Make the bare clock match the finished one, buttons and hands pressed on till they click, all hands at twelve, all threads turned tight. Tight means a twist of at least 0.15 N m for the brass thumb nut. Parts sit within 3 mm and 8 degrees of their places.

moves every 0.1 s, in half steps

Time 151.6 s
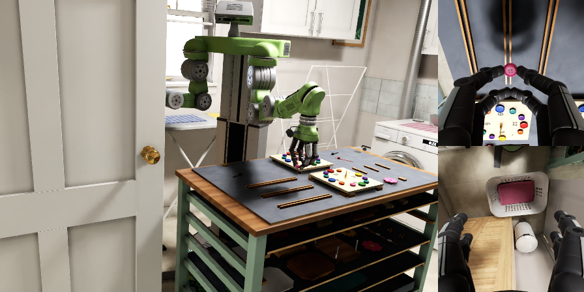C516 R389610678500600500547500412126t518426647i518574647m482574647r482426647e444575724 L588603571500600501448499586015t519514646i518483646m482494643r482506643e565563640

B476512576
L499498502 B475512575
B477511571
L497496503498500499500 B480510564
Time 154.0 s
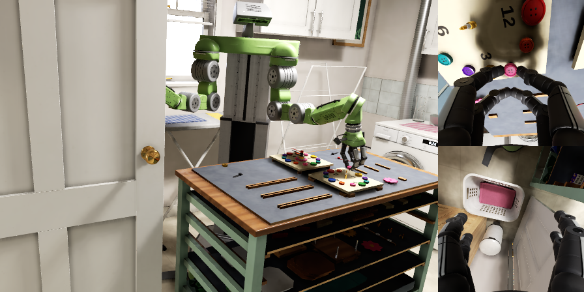C516 R426611648500600500572500431126t518426647i518574647m482574647r482426647e466575708 L645613607518598507466500594015t519514646i518483646m482494643r482506643e601574670

hold
L499498502
L499498502
L500498500
hold
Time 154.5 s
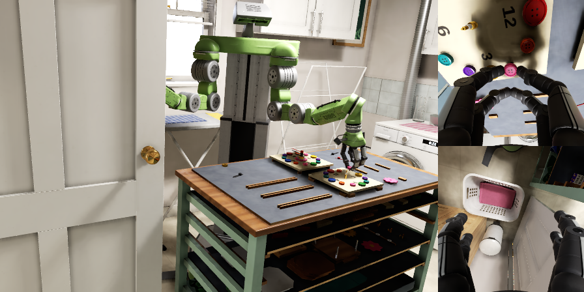C516 R426611647500600500572500431126t518426647i518574647m482574647r482426647e466575708 L645613607518598507466500594015t519514646i518483646m482494643r482506643e601574669

hold
hold
L501504504499500502500
L500510506
L500510506
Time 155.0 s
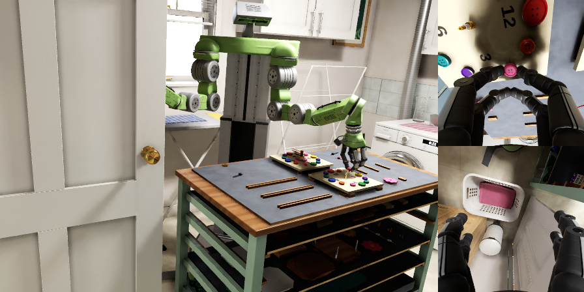C516 R426610647500600500572500431126t518426647i518574647m482574647r482426647e466575708 L645615608517598507466500594015t519514646i518483646m482494643r482506643e601575670

L501508504
L501506504
L499506502
L499504502
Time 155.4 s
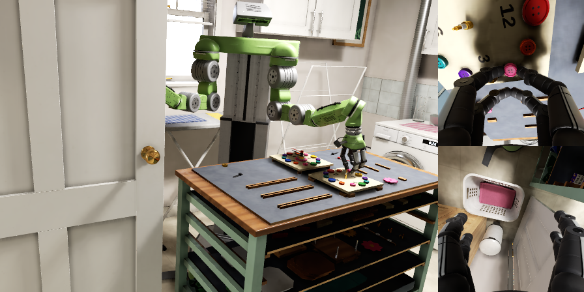C516 R426610647500600500572500431126t518426647i518574647m482574647r482426647e466575708 L645617608517598506466500594015t519514646i518483646m482494643r482506643e601576670

L499504502
hold
hold
hold
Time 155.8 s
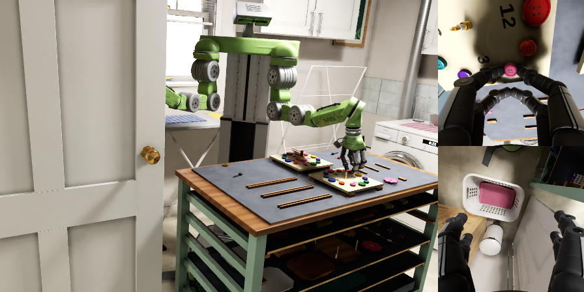C516 R426610647500600500572500431126t518426647i518574647m482574647r482426647e466575708 L645617608517598507466500594015t519514646i518483646m482494643r482506643e601576670

Lt500490496i500515494m500506497r500494497
L499496502t500497499i500505498m500502499r500498499
Lt500501500i500499500m500499500r500501500
Lt500501500i500499500m500499500r500501500
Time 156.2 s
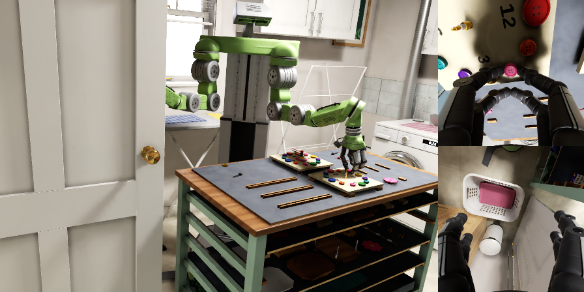C516 R426610647500600500572500431126t518426647i518574647m482574647r482426647e466575708 L645617608517598506466500594018t519516647i518482647m482493643r482507643e601576670

L499494504t500502500i500498500m500498500r500502500
L499488504t500502500i500498500m500498500r500502500
L503482503498500506500t500504500i500496500m500496500r500504500
L508480503495500509500i500497500m500494501r500506501
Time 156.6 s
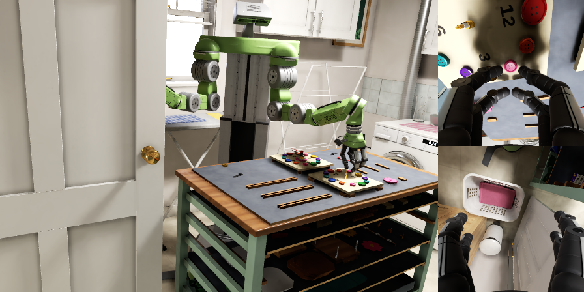C516 R426611647500600500572500431126t518426647i518574647m482574647r482426647e466575708 L645614608515599506466500594024t519519647i518479647m482490643r482510643e601575670

L508484503i500499500m500492502r500508502
Li500501500m500492503r500508503
hold
Lm500496502r500504502
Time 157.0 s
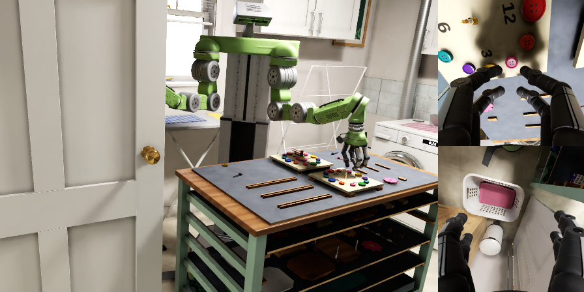C516 R426610647500600500572500431126t518426647i518574647m482574647r482426647e466575708 L646613608513599504466500594025t519521647i518479647m482482646r482518646e602573670

Lt500496500i500503500m500501501r500499501
L499500502t500494500i500505500m500504501r500496501
Li500505500m500505500r500495500
L499502502t500494500i500505500m500505500r500495500
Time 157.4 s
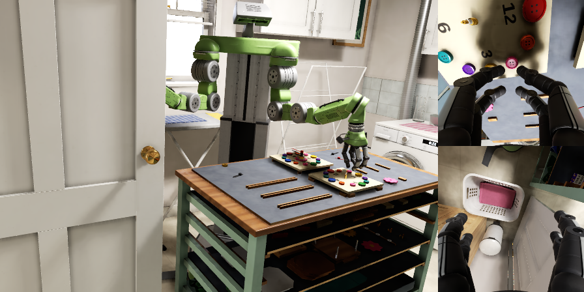C516 R426610647500600500572500431126t518426647i518574647m482574647r482426647e466575708 L646614608514599504466501594016t519515647i518483647m482485647r482515647e602573670

Lt500494500i500505500m500506500r500494500
L499502504t500494500i500505500m500505500r500495500
Lt500494500i500505500m500506500r500494500
L499500502t500494500i500505500m500506500r500494500
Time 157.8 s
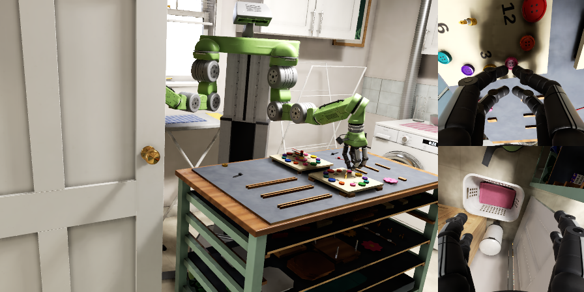C516 R426610647500600500572500431126t518426647i518574647m482574647r482426647e466575708 L646614608514599504466501594003t519508647i518489647m482491647r482509647e602574670

L499504502i500505500m500506500r500494500
L499518502i500505500
L499532502m500502499r500498499
L499542504t500495498i500506497m500508496r500492496
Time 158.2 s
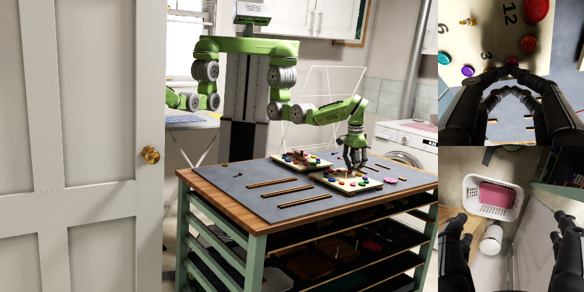C516 R426610648500600500572500431126t518426647i518574647m482574647r482426647e466575708 L646615608514599503466502594000t519504646i518492647m482493648r482507648e602575670

L499552504t500491496i500513494m500515493r500485493
L499552502506500502500t500487494i500519491m500520489r500480489
hold
Lt500489495r500481490
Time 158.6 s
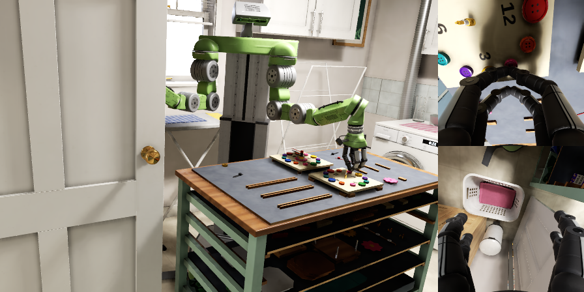C516 R425611649500600499572499431126t518426647i518574647m482574647r482426647e466575707 L646616608513599502466503594000t518502645i518491645m482495647r482505647e603575670

Lm500519490
L500544500
L500518500
L500490500
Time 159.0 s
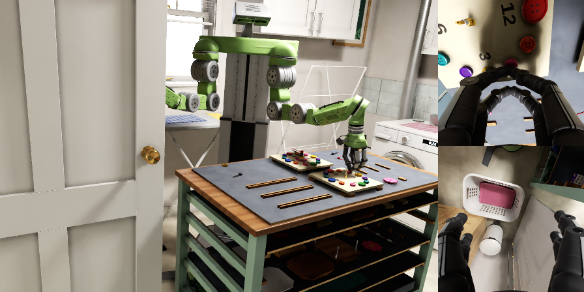C516 R426611648500600500572500431126t518426647i518574647m482574647r482426647e466575708 L646616608512599503466501594000t518502645i518492645m482495647r482505647e603575670

L500478500
L499474502
L497482508
L497488508
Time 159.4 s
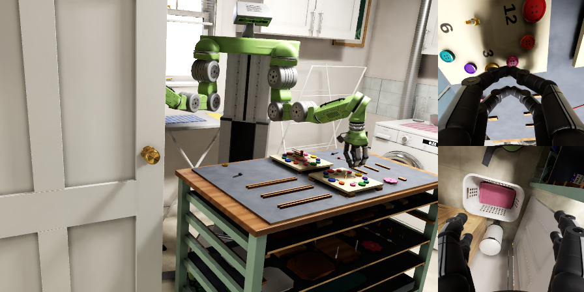C516 R426610647500600500572500431126t518426647i518574647m482574647r482426647e466575708 L646612608513599505466500594000t518503646i518492646m482495647r482505647e603572670

hold
hold
hold
Lt500491496i500514494m500515493r500485493
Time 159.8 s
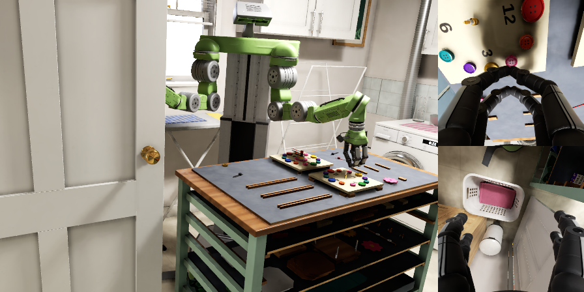C516 R426610647500600500572500431126t518426647i518574647m482574647r482426647e466575708 L646612608513599505466500594000t518503646i518492646m482495647r482505647e602572670

L499500502t500498499i500504499m500505498r500495498
Lt500499499i500503499m500504498r500496498
hold
hold
hold
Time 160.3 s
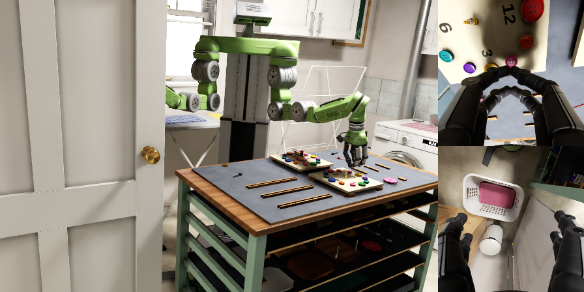C516 R426610647500600500572500431126t518426647i518574647m482574647r482426647e466575708 L646612608513599505466500594000t518505646i518492647m482494647r482506647e603572670

Lt500498499i500503498m500504498r500496498
Lt500508503i500493502m500494502r500506502
Lt500531508i500474506m500473506r500527506
Lt500550506i500451505m500448504r500552504
Lt500557498i500450501m500441499r500559499
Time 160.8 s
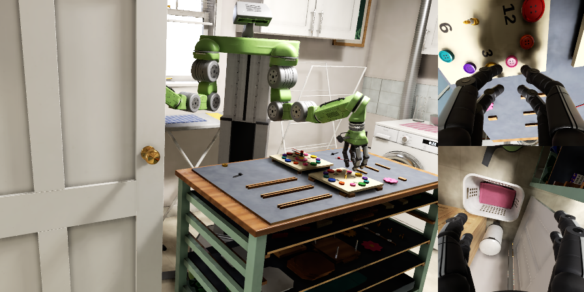C516 R426610647500600500572500431126t518426647i518574647m482574647r482426647e466575708 L646612608513599505466500594045t518532654i518470652m482472653r482528652e603572670

Lt500536496i500456495m500459496r500541496
Lt500524494i500473494m500474494r500526494
Lt500510496
Lt500507497
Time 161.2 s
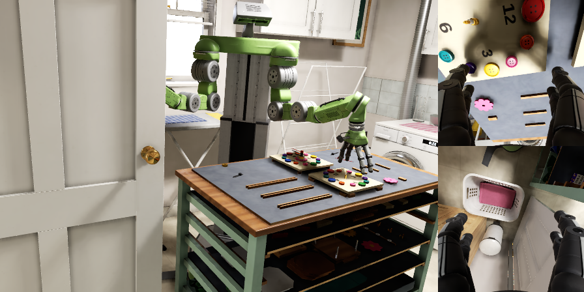C516 R426610647500600500572500431126t518426647i518574647m482574647r482426647e466575708 L646612608513599505466500594126t518572648i518427648m482428648r482572648e603572670

L501500503t500499499i500501499m500501499r500499499
L508500501t500492499i500509499m500508499r500492499
L517500500497498501500t500487500i500512500m500512500r500488500
L522500497497496501500t500488499i500510499m500510499r500490499
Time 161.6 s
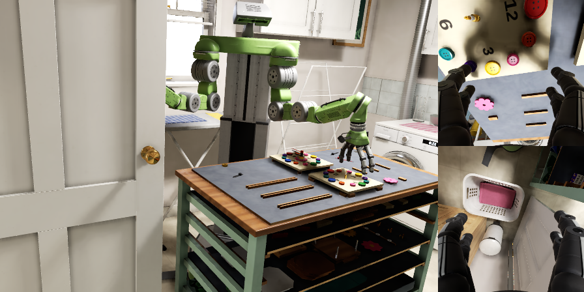C516 R426610647500600500572500431126t518426647i518574647m482574647r482426647e466575708 L648613607513599505465500594116t518566647i518434647m482434647r482566647e604572669

L522502497499496502500t500491500i500510500m500511500r500489500
L520502498499498502500t500494500i500511500m500511500r500489500
L520502498499498502500t500495500i500511500m500511500r500489500
L522502497497496501500t500495500i500511500m500511500r500489500
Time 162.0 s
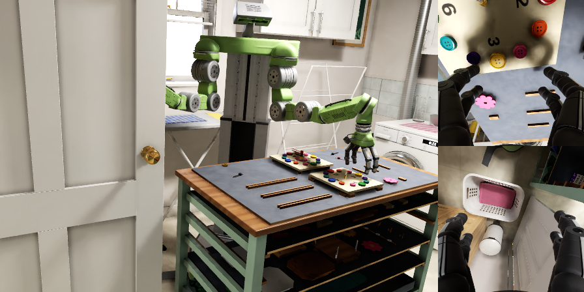C516 R426610647500600500572500431126t518426647i518574647m482574647r482426647e466575708 L652613606511599504463500593094t518556647i518446647m482447647r482553647e607571667

L526502498497496501500t500494500i500511498m500511497r500489497
L529502497499496504500t500493500i500511494m500511493r500489493
L529502495499496504500t500492500i500512489m500512488r500488488
L529504495497494503500t500491497i500511485m500511486r500489486
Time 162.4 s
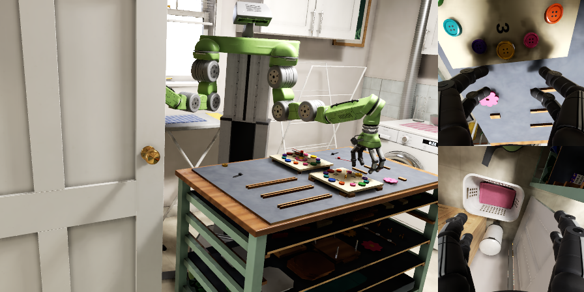C516 R426610647500600500572500431126t518426647i518574647m482574647r482426647e466575708 L658614605508600504460500592072t518548647i518461642m482461641r482539641e611570665

L530504498497494503500t500491494i500504493m500504493r500496493
L530504498497494503500t500491491i500503494m500503495r500497495
L531504496t500492490
L529502495497494501500t500496494
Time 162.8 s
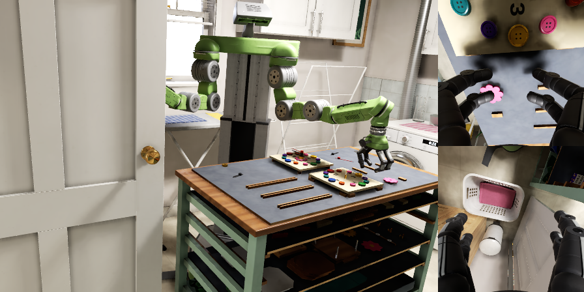C516 R426610647500600500572500431126t518426647i518574647m482574647r482426647e466575708 L665616604506600503457500590053t518536638i518467632m482468632r482532632e616568663

L529502495499494504500t500498495i500501499
L530504498499494504500t500498496
L530504498497496503500t500497498i500502499m500502499r500498499
L529502497497496501500t500497501i500506498m500506498r500494498
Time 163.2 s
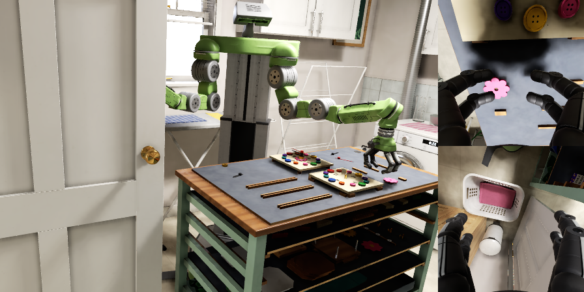C516 R426610647500600500572500431126t518426647i518574647m482574647r482426647e466575708 L671617603503600502453499588049t518533632i518468631m482469631r482531631e621566661

L529502497497494501500t500499499i500499500m500499500r500501500
L527502497497494501500i500498500m500498500r500502500
L522504497497496501500i500497501
L520504498497498501500
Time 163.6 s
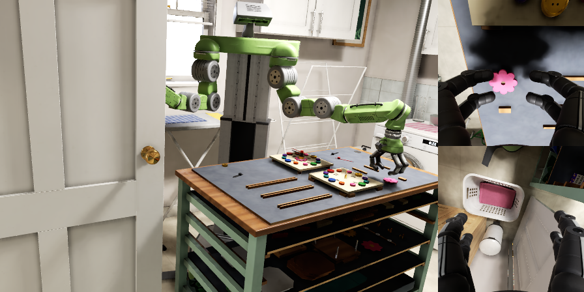C516 R426610647500600500572500431126t518426647i518574647m482574647r482426647e466575708 L677618602501600501450500587048t518532631i518469630m482469630r482531630e625564659

L517504500t500500499
L515502499497498501500
L513502498
L513504500
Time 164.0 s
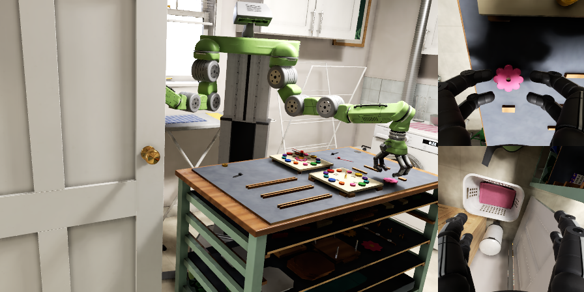C516 R426610647500600500572500431126t518426647i518574647m482574647r482426647e466575708 L680619601500600500449500586048t518532630i518468631m482468630r482532630e628562658

L513504500500498500500
L508500501
L504498501
hold
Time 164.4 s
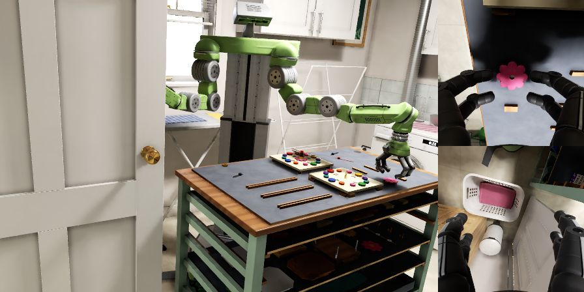C516 R426610647500600500572500431126t518426647i518574647m482574647r482426647e466575708 L682620600500600500448500586048t518532630i518468631m482468630r482532630e630561657

hold
L497498503
hold
L497504503
L498514506
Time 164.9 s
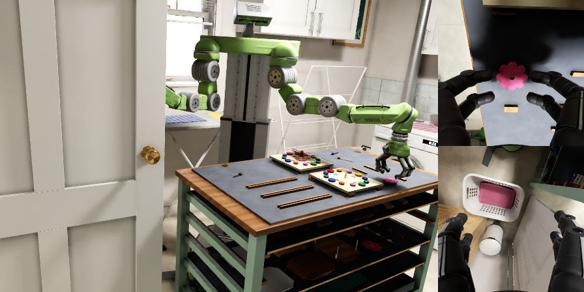C516 R426610647500600500572500431126t518426647i518574647m482574647r482426647e466575708 L682621600500600500448500586048t518532630i518468631m482468630r482532630e630562657

L497522508
L498524506
L499520504
L499514504
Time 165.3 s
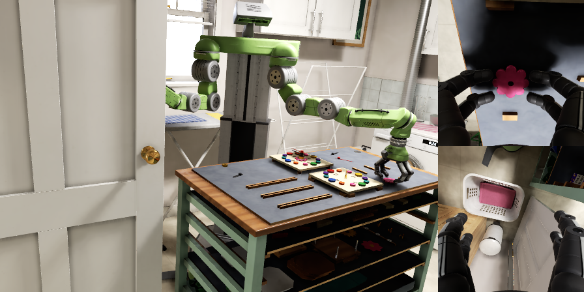C516 R426610647500600500572500431126t518426647i518574647m482574647r482426647e466575708 L682626601500600500448500586048t518532630i518468631m482468630r482532630e630564658

hold
L497500501
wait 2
L499498504
Lt500496500i500505500m500505500r500495500
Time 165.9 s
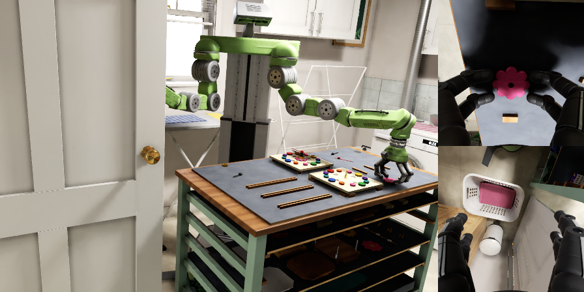C516 R426610647500600500572500431126t518426647i518574647m482574647r482426647e466575708 L682626601500600500448500586048t518532630i518468631m482468630r482532630e630565658

L499500504
Lt500496500i500505500
L497498501t500495500i500504500m500504500r500496500
L497496501t500496499i500505498m500505498r500495498
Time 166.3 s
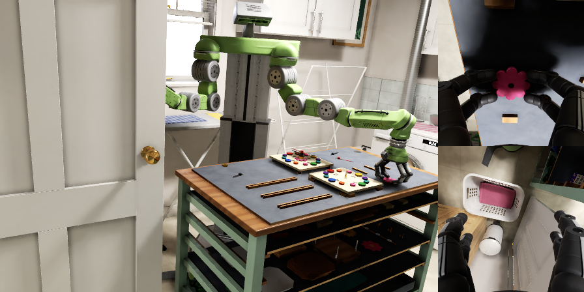C516 R426610647500600500572500431126t518426647i518574647m482574647r482426647e466575708 L682627601500600500448500586039t518528630i518473631m482473630r482527630e630565658

Li500505498
L499498504t500497499i500506498m500505499r500496499
Lt500496499m500505499r500495499
Lt500496498i500507497m500506498r500494498
Lt500495498i500508497m500507498r500493498
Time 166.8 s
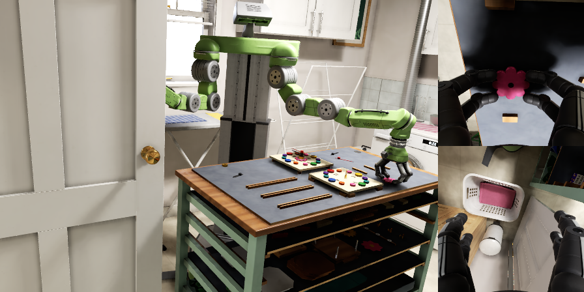C516 R426610647500600500572500431126t518426647i518574647m482574647r482426647e466575708 L682626601500600500448500586037t518527631i518473630m482474630r482526630e630565658

L499492504i500509497m500508497r500492497
L499482504t500494497i500510496m500509496r500491496
L485466499
L464454494t500493497i500512495m500511496r500489496
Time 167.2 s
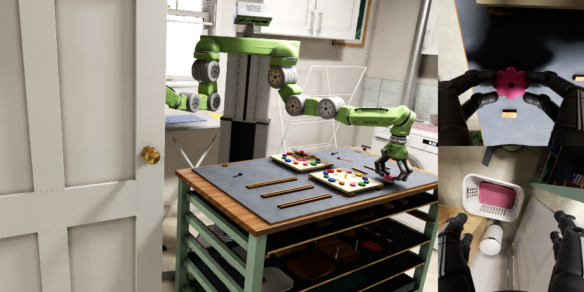C516 R426610647500600500572500431126t518426647i518574647m482574647r482426647e466575708 L681622601500600500448500586037t518527630i518473630m482474630r482526630e629564658

L433452487
L401460480t500491496i500514494m500512495r500487495
L381470475m500513494e435508503
L373474475t500490496i500515493m500514494r500486494e434516500
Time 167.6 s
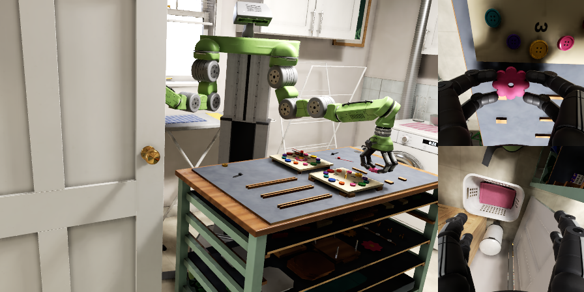C516 R426610647500600500572500431126t518426647i518574647m482574647r482426647e466575708 L660615596501600500448501586037t518527630i518473630m482474630r482526630e618564659

L375476475e437512497
Re501502498 L376478473t500489495i500517492m500516493r500484493e439498498
L388484476
L410494483t500488494i500518491m500517492r500482492
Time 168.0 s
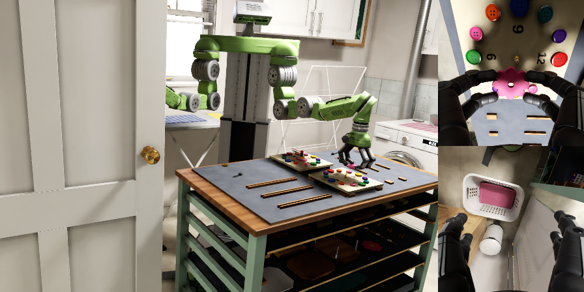C516 R426610647500600500572500431126t518426647i518574647m482574647r482426647e466575708 L637611590501600500448501586037t518527631i518473630m482474630r482526630e605565659

L442500490
Lt500487494i500520490m500519491r500481491
hold
L501500503t500486493i500521489m500520490r500480490
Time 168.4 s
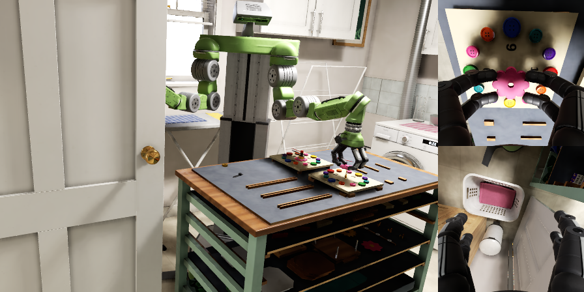C516 R426610647500600500572500431126t518426647i518574647m482574647r482426647e466575708 L632611589500600500448500586037t518527631i518473630m482474630r482526630e602565659

hold
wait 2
L497496503
hold
L499496504
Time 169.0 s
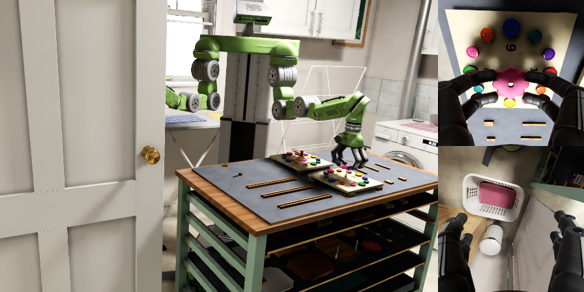C516 R426611647500600500572500431126t518426647i518574647m482574647r482426647e466575708 L631611589500600500448500586037t518527631i518473630m482474630r482526630e602564659

hold
hold
L499504502
L500508500500498500500
L499516502
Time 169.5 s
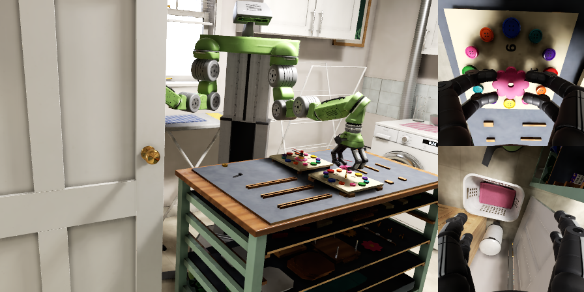C516 R426610647500600500572500431126t518426647i518574647m482574647r482426647e466575708 L631612589500600500448500585037t518527631i518473630m482474630r482526630e602565659

L501520503
L499524502
L499522502
L499514504
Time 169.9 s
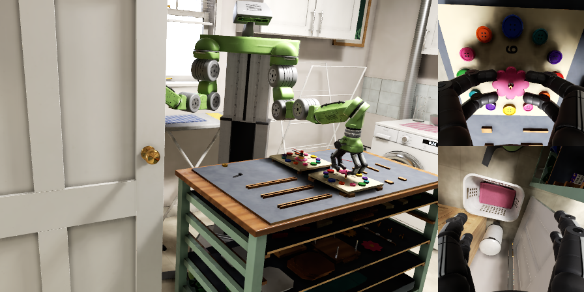C516 R426610647500600500572500431126t518426647i518574647m482574647r482426647e466575708 L632617589500600500448500585037t518527631i518473630m482474630r482526630e602568659

L499506504
L499504502
L499504502
L499502502
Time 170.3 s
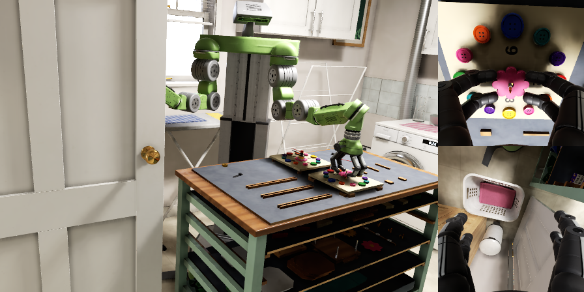C516 R426610647500600500572500431126t518426647i518574647m482574647r482426647e466575708 L632619589500600500448500585037t518527631i518473630m482474630r482526630e602569660

hold
hold
hold
L499506502
L499514502
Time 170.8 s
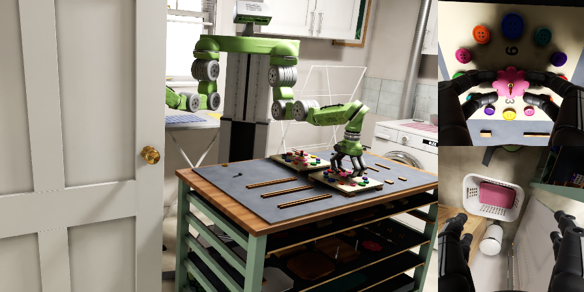C516 R426610647500600500572500431126t518426647i518574647m482574647r482426647e466575708 L632620589500600500448500585037t518527631i518473630m482474630r482526630e602569660

L499516504
L499512504
hold
hold
L499500502
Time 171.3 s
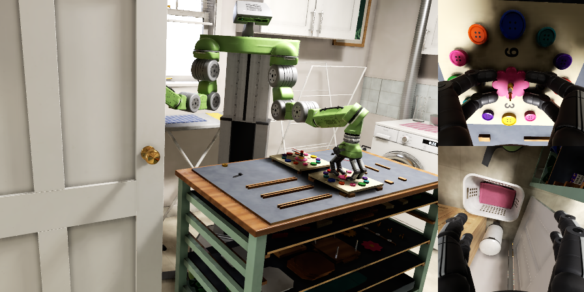C516 R426610648500600500572500431126t518426647i518574647m482574647r482426647e466575708 L631622589500600500447500585037t518527630i518473630m482474630r482526630e602571660

hold
Lt501489495i500517493m500516493r500484493
Lt500496498i500506498m500506498r500494498
L499498502t500501500i500499500m500499500r500501500
Lt500502500
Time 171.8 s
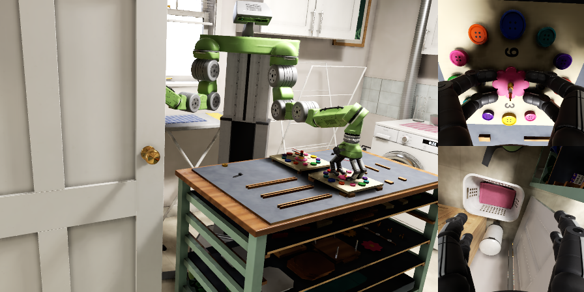C516 R426611647500600500572500431126t518426647i518574647m482574647r482426647e466575708 L631622589500600500447500585037t518527630i518473630m482474630r482526630e602570660

Lt500503500i500497500m500497500r500502500
Lt500504500i500496500m500496500r500504500
Lt500504500i500496500m500496500r500505500
hold
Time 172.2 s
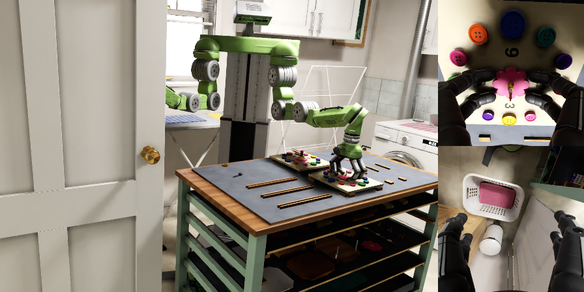C516 R426610647500600500572500431126t518426647i518574647m482574647r482426647e466575708 L631622589500600500448500585046t518531630i518470630m482470630r482530630e602570660

hold
L499476502i500499500
L499456502
L501446503
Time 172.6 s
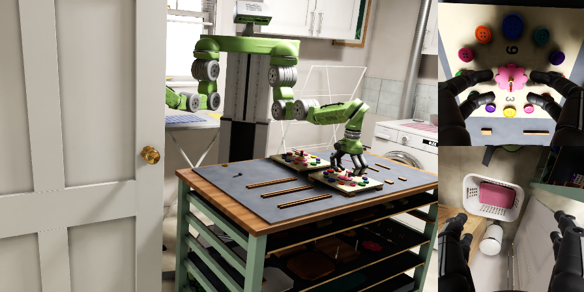C516 R426610647500600500572500431126t518426647i518574647m482574647r482426647e466575708 L631616589500600500447500585048t518532630i518469630m482469630r482532630e602568660

L499454504
L499470502
hold
hold
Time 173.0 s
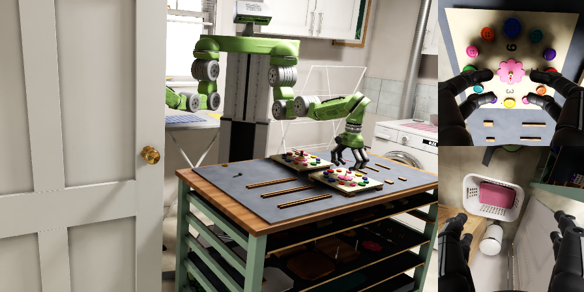C516 R426610647500600500572500431126t518426647i518574647m482574647r482426647e466575708 L631612589500600500447500585048t518532630i518468630m482469630r482532630e602564659

hold
Lm500499501r500500501
Lt500504506i500495506m500494506r500505506
Lt500516514i500482514m500481514r500518514
Lt500531516i500467516m500467516r500533516
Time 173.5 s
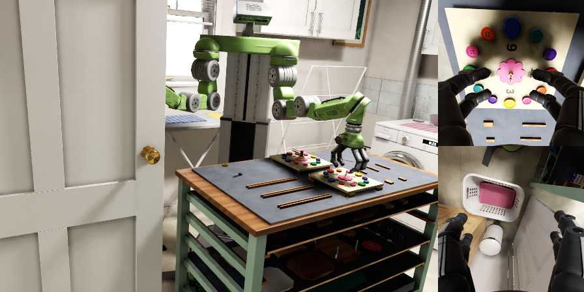C516 R426610647500600500572500431126t518426647i518574647m482574647r482426647e466575708 L632612589500600500447500585068t518542640i518458640m482457640r482542640e602564659

Lt500533510i500464510m500465510r500536510
Lt500526503m500475503r500525503
Lt500514500i500488500
hold
hold
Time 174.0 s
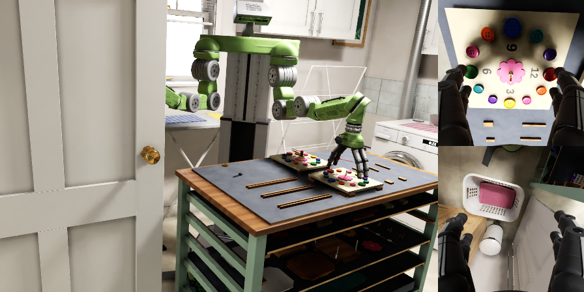C516 R426610647500600500572500431126t518426647i518574647m482574647r482426647e466575708 L632612589500600500448500585126t518574647i518426647m482426646r482574646e602564659

L517498519t500496500i500503500m500504500r500496500
L536500536t500490500i500509500m500509501r500491501
L549502547t500489499i500512499m500512500r500488500
L553500548501500498500t500490500i500511500m500512500r500488500
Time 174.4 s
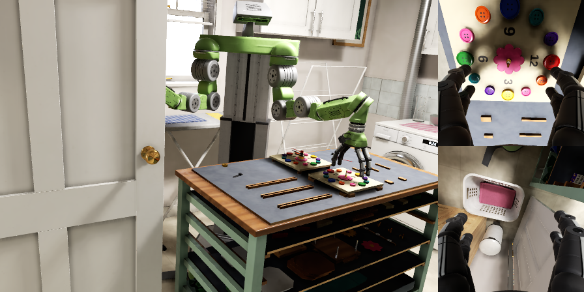C516 R426610647500600500572500431126t518426647i518574647m482574647r482426647e466575708 L638612595500600500447500585115t518565647i518434647m482434647r482566647e604565663

L556500551t500493499i500511499m500511499r500489499
L559502555t500494500i500512500m500511500r500489500
L561502555501500498500t500495500i500512500m500512500r500488500
L563502556t500494500i500512500m500512500r500488500
